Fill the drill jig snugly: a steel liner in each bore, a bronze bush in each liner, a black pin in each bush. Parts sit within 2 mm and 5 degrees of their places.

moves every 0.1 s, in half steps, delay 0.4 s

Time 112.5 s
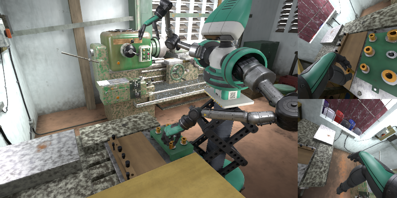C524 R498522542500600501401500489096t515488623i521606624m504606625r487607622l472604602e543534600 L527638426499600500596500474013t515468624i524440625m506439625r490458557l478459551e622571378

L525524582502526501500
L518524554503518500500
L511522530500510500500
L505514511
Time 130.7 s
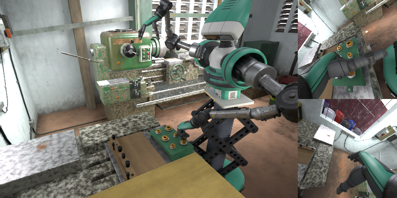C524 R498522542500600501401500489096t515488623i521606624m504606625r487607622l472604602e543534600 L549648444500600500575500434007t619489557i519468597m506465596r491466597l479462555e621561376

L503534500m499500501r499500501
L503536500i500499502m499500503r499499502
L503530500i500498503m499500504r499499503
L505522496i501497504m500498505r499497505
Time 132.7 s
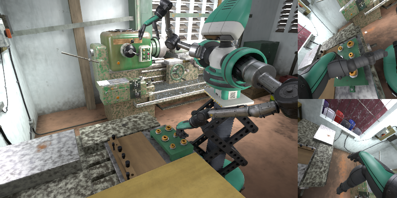C524 R498522542500600501401500489096t515488623i521606624m504606625r487607622l472604602e543534600 L546646442500600501574501433007t619489557i520469598m505465597r491466597l479462555e618557375

L496500499t481513531i504462528m501465529r500496472l500499505
L490498497500498500500t454518552r499494470
L469498495500494500500t426512556
L445498490498488499500t415499536
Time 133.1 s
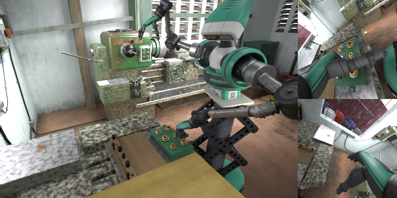C524 R498522542500600501401500489096t515488623i521606624m504606625r487607622l472604602e543534600 L546646442500600501574501433007t619489557i520469598m505465596r491466597l479462555e618557375

L418496491500484500500i500498500
L402496489499480502500t470489503
L395496489499480502500t491487500
L393496488499478502500t498487500
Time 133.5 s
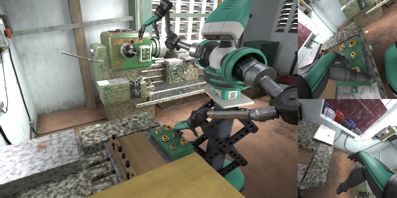C524 R498522542500600501401500489096t515488623i521606624m504606625r487607622l472604602e543534600 L542646442500600501576500435060t560507616i524432626m506431625r490461567l479461560e621563376

L392494486499478502500t500486500
L392494486499478502500t500486500
L392496486499478502500t500498500i500501500m500501500
L393496485499478502500t501489498i500506498m500506498r500499498l500500498
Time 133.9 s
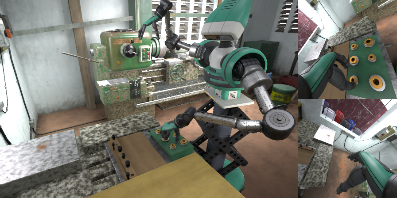C524 R498522542500600501401500489096t515488623i521606624m504606625r487607622l472604602e543534600 L523645440500600501583500445047t515493624i523431625m506431625r490460567l479461560e618586384

L393498485499478502500t500497500i500499500m500499500r500499499l500500499
L393498485499478502500t500495500i500498500m500498500l501500500
L394500483499478502500t500492499i500502500m500502500l501500500
L392502482499478502500t501480495i499510498m500510497r500500497l500499498
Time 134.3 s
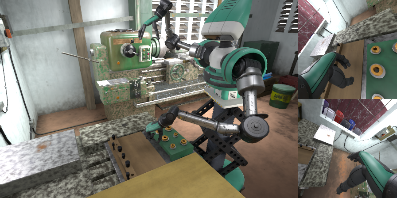C524 R498522542500600501401500489096t515488623i521606624m504606625r487607622l472604602e543534600 L502644437500600501591500458035t515482624i523431625m506431625r490460567l479461560e603598393

L394504483498478503500t500497500i500501500m500501500r501500500l500500501
L398506484498478503500t499507502i500495501m500495501r500500501
L414508485498480503500t499512503l500500501
L436512486499486502500
